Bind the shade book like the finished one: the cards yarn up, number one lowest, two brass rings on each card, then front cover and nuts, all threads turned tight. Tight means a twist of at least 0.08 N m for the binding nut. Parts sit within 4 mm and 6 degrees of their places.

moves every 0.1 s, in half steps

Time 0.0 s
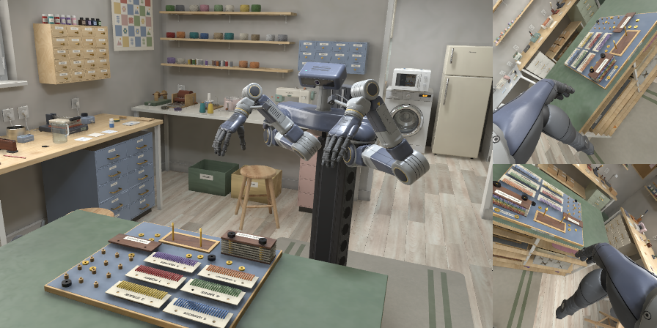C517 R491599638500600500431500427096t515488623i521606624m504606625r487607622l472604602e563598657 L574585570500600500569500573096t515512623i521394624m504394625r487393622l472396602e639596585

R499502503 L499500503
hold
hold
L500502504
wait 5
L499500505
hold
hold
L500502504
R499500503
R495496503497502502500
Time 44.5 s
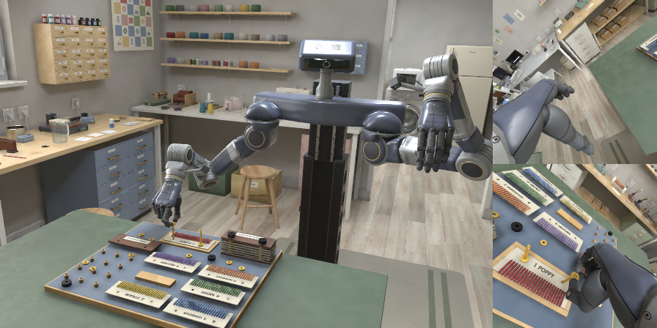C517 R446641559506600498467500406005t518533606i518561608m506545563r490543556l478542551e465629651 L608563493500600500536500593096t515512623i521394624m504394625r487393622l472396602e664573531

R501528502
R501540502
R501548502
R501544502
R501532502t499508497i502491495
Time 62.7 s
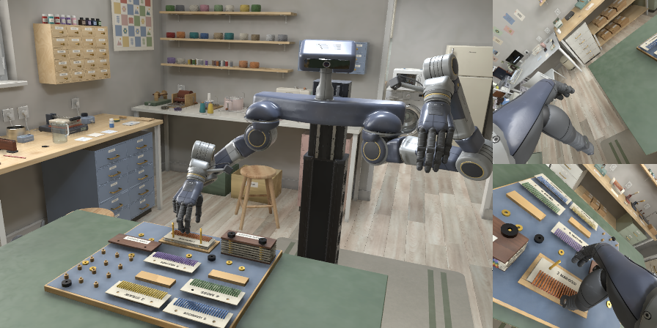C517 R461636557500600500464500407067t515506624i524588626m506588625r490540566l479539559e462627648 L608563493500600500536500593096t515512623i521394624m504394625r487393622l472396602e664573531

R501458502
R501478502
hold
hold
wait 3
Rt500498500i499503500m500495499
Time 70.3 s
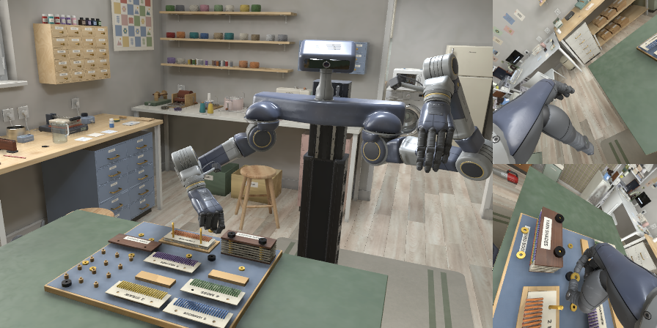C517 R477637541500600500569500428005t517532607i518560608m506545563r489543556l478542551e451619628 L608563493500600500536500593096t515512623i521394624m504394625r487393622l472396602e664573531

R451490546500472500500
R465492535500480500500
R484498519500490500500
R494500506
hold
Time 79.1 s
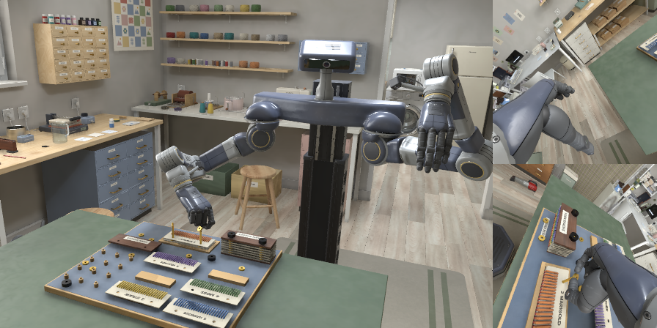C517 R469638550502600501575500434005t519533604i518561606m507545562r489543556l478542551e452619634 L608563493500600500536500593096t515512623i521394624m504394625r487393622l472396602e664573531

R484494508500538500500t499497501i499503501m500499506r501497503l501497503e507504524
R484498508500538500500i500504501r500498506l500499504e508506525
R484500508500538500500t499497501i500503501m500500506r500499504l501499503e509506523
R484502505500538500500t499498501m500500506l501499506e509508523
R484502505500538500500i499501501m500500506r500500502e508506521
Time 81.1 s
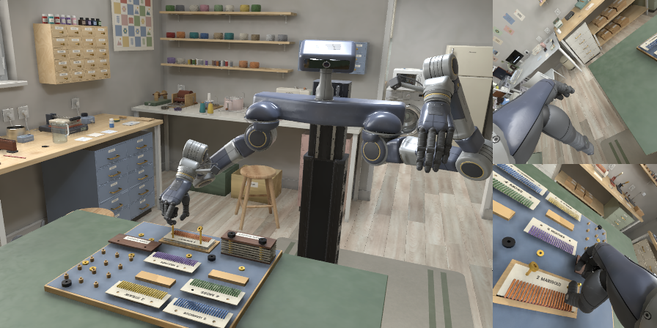C517 R450637555501600499444500417011t517528606i517566608m507544574r490540566l479539559e460626645 L608563493500600500536500593096t515512623i521394624m504394625r487393622l472396602e664573531

R484502505501536502500
R484502505501538502500e488490479
R485502507500538500500e486488480
R484502508500536500500
R483500506500536500500
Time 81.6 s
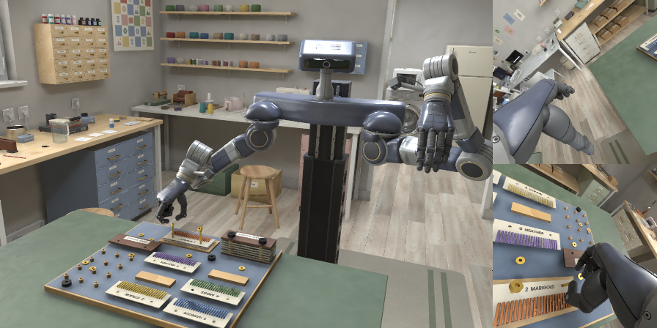C517 R445637557501600499419500442011t517528606i517566608m507544574r490540566l479539559e458626641 L608563493500600500536500593096t515512623i521394624m504394625r487393622l472396602e664573531

R483500506501538502500
R485502507501538502500
R485502507500538500500
R483502506500538500500
R483502506500536500500e489486467
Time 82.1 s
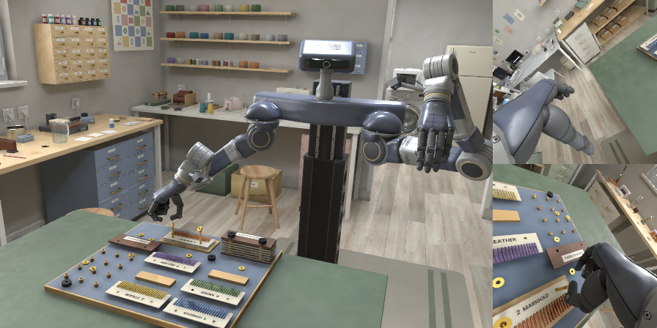C517 R441637558500600499403500475011t517528606i517566608m507544574r490540566l479539559e456625633 L608563493500600500536500593096t515512623i521394624m504394625r487393622l472396602e664573531

R485502507502536499500
R485502507502536499500e486482469
R484502505500538500500e466448486
R483500506501538502500e450414495
R482500509500538500500e455406494
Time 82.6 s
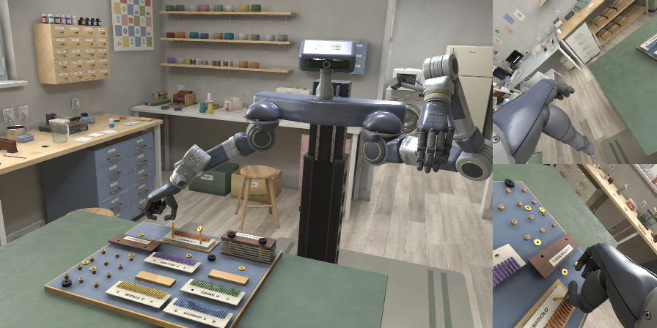C517 R436637559500600500401500510011t517528606i517566608m507544574r490540566l479539559e449615628 L608563493500600500536500593096t515512623i521394624m504394625r487393622l472396602e664573531

R484502508500538500500e465414488
R485502507500538500500e474422483
R484502505500536500500e481434481
R483504506500536500500e488446479
R485512507499536498500e492456479
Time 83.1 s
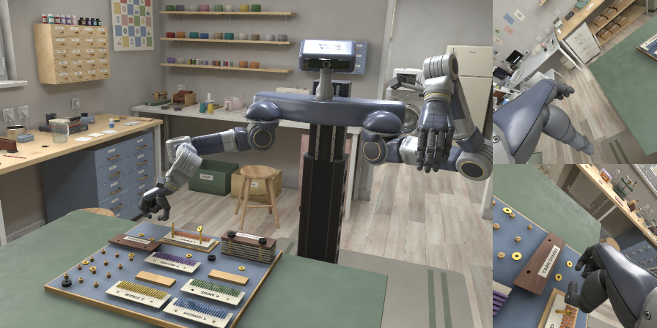C517 R431638560499600500410500544011t517528606i517566608m507544574r490540566l479539559e443596625 L608563493500600500536500593096t515512623i521394624m504394625r487393622l472396602e664573531

R489528504499530498500e496472481
R491544505500520500500e498484485
R497550502500510500500e499494491
R499546503e499490491
R501530502
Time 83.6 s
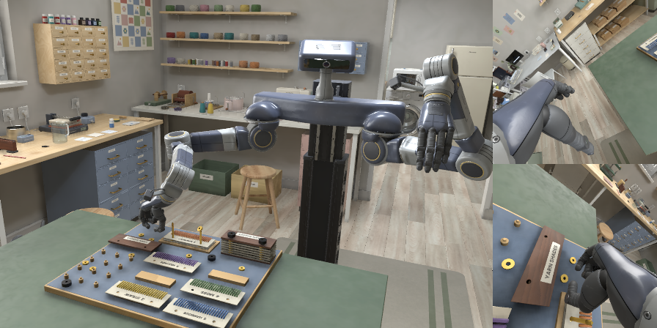C517 R429648561500600500419500559011t517528606i517566608m507544574r490540566l479539559e442591622 L608563493500600500536500593096t515512623i521394624m504394625r487393622l472396602e664573531

hold
hold
hold
R497514499e499488491
R493528497e499482487
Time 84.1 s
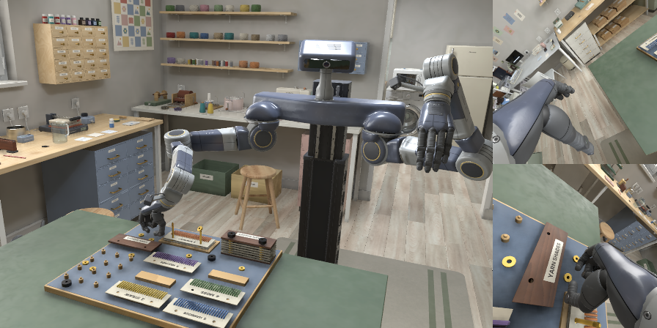C517 R429651560500600500419500558011t517528606i517566608m507544574r490540566l479539559e442591621 L608563493500600500536500593096t515512623i521394624m504394625r487393622l472396602e664573531

R493530497e500492488
R497526499e501506495
R501520502e501506495
R501516502
R501510502
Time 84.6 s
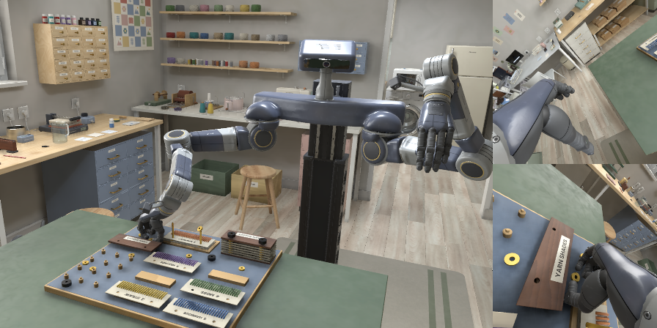C517 R428657560500600500419500558011t518528606i518565607m507544574r490540566l479539559e442591620 L608563493500600500536500593096t515512623i521394624m504394625r487393622l472396602e664573531

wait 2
Rt500504501i501497501
Ri501496501
Rt500504500
Rt499503500i500496501
Ri500495501
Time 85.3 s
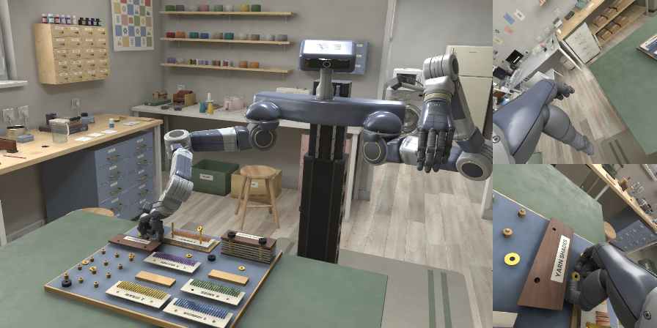C517 R428657560500600500419500558006t518532606i518562607m507544574r490540566l479539559e442591620 L608563493500600500536500593096t515512623i521394624m504394625r487393622l472396602e664573531

Rt499502500
Rt500501499i500498499
Rt501506496i501495496m500500497r500501498l500501498
Rt501510494i502491494r500500497l501500497
Rt501511495i502490495m500500497l501500497
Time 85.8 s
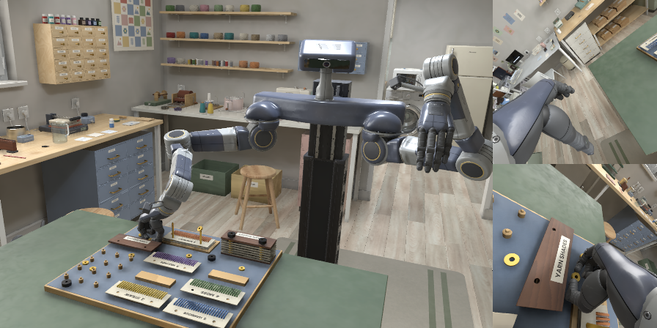C517 R428657560500600500419500558005t518532606i518561607m507544572r490541564l479539558e442591620 L608563493500600500536500593096t515512623i521394624m504394625r487393622l472396602e664573531

Rt501511495i502488495m500500497r500500497l501501497
Rm500500497r500500497l501500497
Rm500500497l500500498
Rm500500497r500501497l500500498
hold
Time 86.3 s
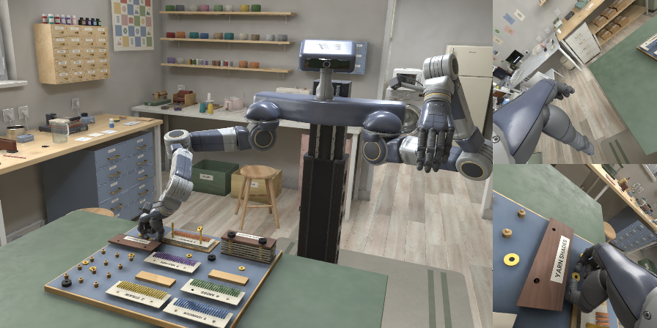C517 R428657560499600500419500558005t518532606i519561607m507544568r490540560l479539554e442591620 L608563493500600500536500593096t515512623i521394624m504394625r487393622l472396602e664573531

Rm500500497r500501497l500501498
R503498501
R503488501m500500497r500501498
R501470502500498500500t500510495i501490495m500501498l500501499
R504456502500492500500t500506497i501494497m500501498e495456508
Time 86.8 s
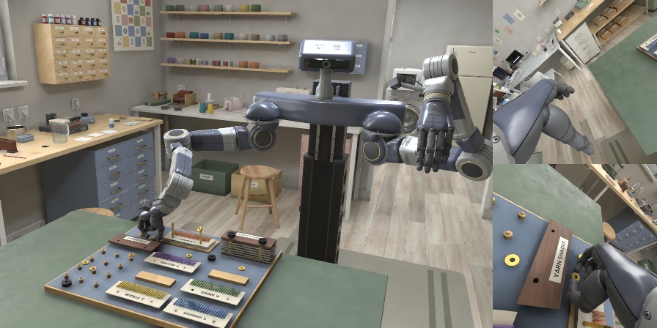C517 R428653560500600500418500558005t518532607i518560608m507544564r490542557l478541552e442590620 L608563493500600500536500593096t515512623i521394624m504394625r487393622l472396602e664573531

R511452503500480500500t500505497i501495497r499501499l500501499e495436508
R515454502500470500500e497446518
R518462503500464500500e500462523
R517474501500462500500e500470528
R517482501500462500500
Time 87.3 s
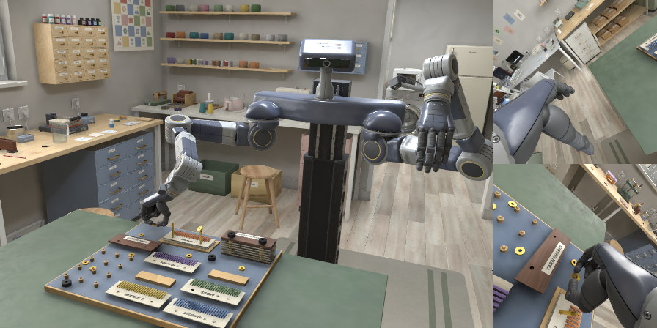C517 R432642560500600500406500533006t518532606i518561608m507545563r489542556l478542551e441577626 L608563493500600500536500593096t515512623i521394624m504394625r487393622l472396602e664573531

R519484500500462500500
R517486501500464500500
R518490503499464498500
R519492500499462498500
R517492501500462500500
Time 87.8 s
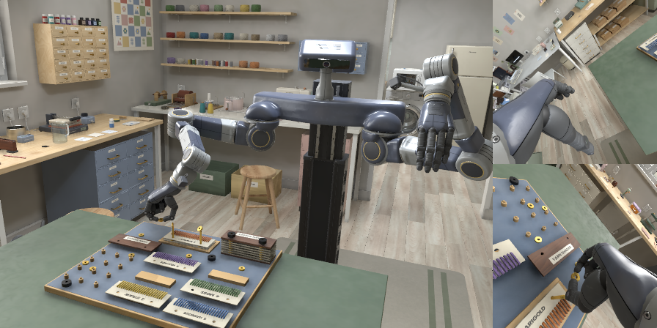C517 R437638560500600500400500498006t518532606i518561608m507545563r489542556l478542551e442574635 L608563493500600500536500593096t515512623i521394624m504394625r487393622l472396602e664573531

R517492501500464500500
R517494501498464501500
R517496501498464501500
R518496503500464500500
R519494500500462500500
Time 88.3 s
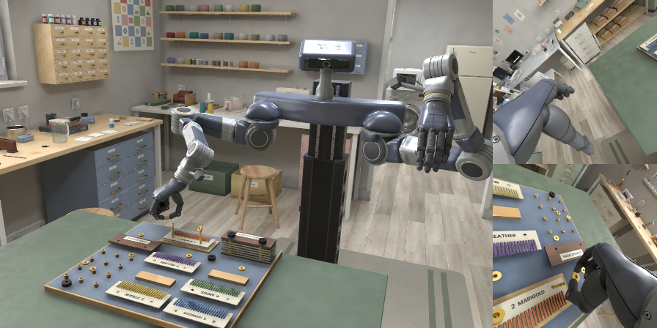C517 R441636560500600500407500464006t518532606i518561608m507545563r489542556l478542551e444573645 L608563493500600500536500593096t515512623i521394624m504394625r487393622l472396602e664573531

R519496500499462498500
R517496501499464498500
R515496502500468500500e510490529
R510498501498480501500e508488516
Re503494505
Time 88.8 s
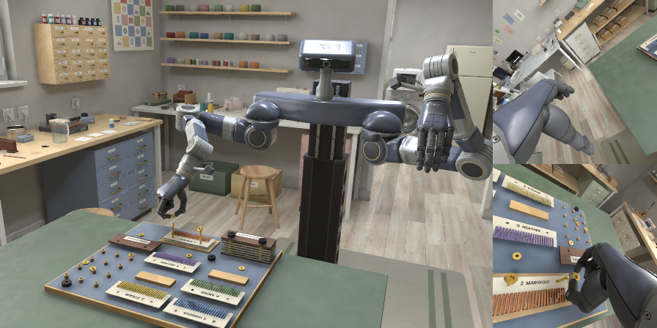C517 R445635560500600500422500438006t518532606i518561608m507545563r489542556l478542551e447572653 L608563493500600500536500593096t515512623i521394624m504394625r487393622l472396602e664573531

hold
hold
R505510497497500499500
R510520494
R507520496497500499500
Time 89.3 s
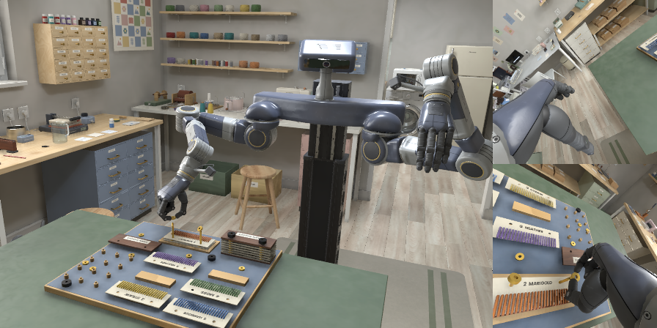C517 R446637558500600498422499437006t518532606i518561608m507545563r489542556l478542551e447574652 L608563493500600500536500593096t515512623i521394624m504394625r487393622l472396602e664573531

R502514499
R497510502
R498510504
R498508504
R498506501
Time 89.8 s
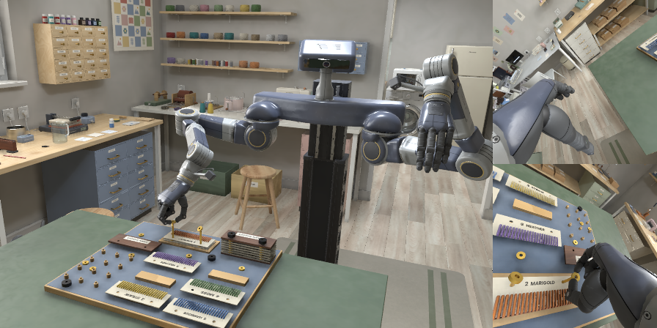C517 R446640558500600498422499437006t518532606i518561608m507545563r489542556l478542551e446577652 L608563493500600500536500593096t515512623i521394624m504394625r487393622l472396602e664573531

R498506501
R501508502
hold
hold
hold
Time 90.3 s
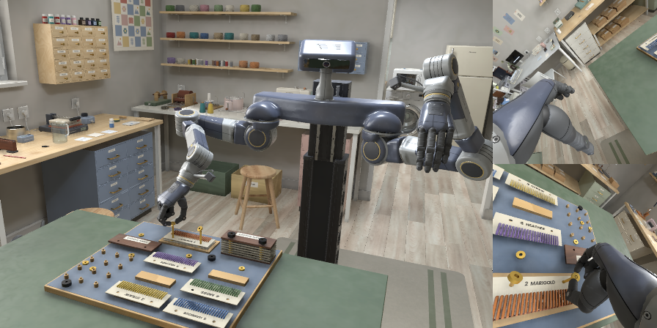C517 R446641558500600498422499437006t518532606i518561608m507545563r489542556l478542551e446577652 L608563493500600500536500593096t515512623i521394624m504394625r487393622l472396602e664573531

R503512501
R503524501
R501534502
R501542502i501493497e497516495
R501538502t500504498i501494497
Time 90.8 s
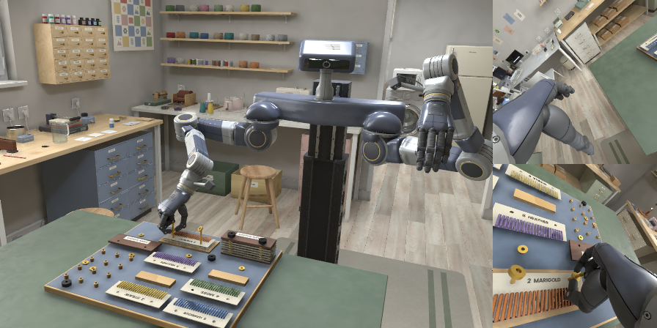C517 R446648558500600498422499437006t518532606i518561608m507545562r489543556l478542551e446581651 L608563493500600500536500593096t515512623i521394624m504394625r487393622l472396602e664573531

R501528502t500503499i501496498
R501514502t500501499i501498499
R501506502t500499500i500501500
Rt500497501i499502500
Rt500496502i499504500
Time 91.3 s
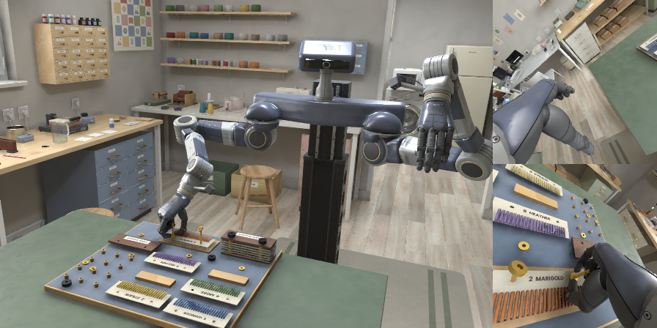C517 R446651558500600497422499437008t518530607i518562608m507545562r489543556l478542551e446584651 L608563493500600500536500593096t515512623i521394624m504394625r487393622l472396602e663573531

Rt500497500
Rt500499499
hold
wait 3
R501484502t499496500i499505500m500499505r500500503l500499503
R501462502500498500500m500499506r500499504
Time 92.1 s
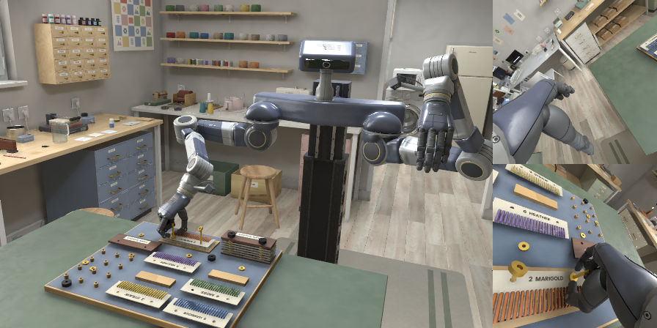C517 R446650558500600497422499437012t518528606i517566608m507545563r489542557l478541551e446583651 L608563493500600500536500593096t515512623i521394624m504394625r487393622l472396602e663573531

R501446502501490502500m500499511r500498507l501498506
R500440504503480501500m499500508e510442520
R498446504502472499500r500501503l500500503e515444521
R498460504502468499500r500500502l500500502
R498470504503466501500r500500502
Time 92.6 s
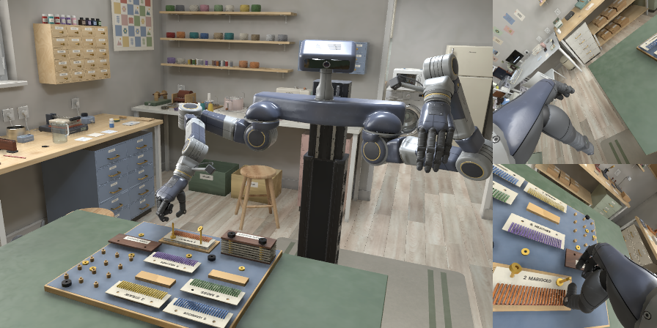C517 R446635559500600499436500423017t517525606i517570608m506544574r490541564l478540558e449571657 L608563493500600500536500593096t515512623i521394624m504394625r487393622l472396602e664573531

R497476502501470502500r500499502
R498486501500482500500l501500501
hold
R501502502500498500500r500500501
hold
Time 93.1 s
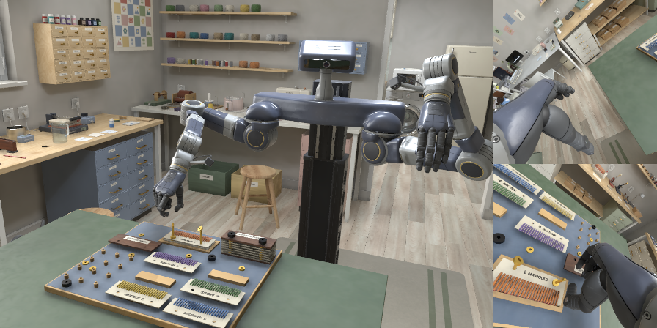C517 R445632559500600500448500414018t517524606i517570608m506544574r490540566l479539559e451569659 L608563493500600500536500593096t515512623i521394624m504394625r487393622l472396602e664573531

hold
R510500501500502500500
R522500498500504500500e497488490
R545504489500506500500e489488474
R567510483500510500500e480494456
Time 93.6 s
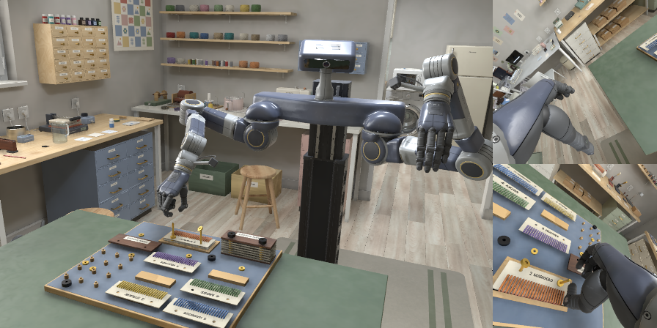C517 R450632558500600500446500416018t517524606i517570608m506544574r490540566l479539559e450568657 L608563493500600500536500593096t515512623i521394624m504394625r487393622l472396602e664573531

R582516481500512500500e476498440
R585516482500512500500
R566512486500510500500
R545510489500506500500
R523506496500504500500
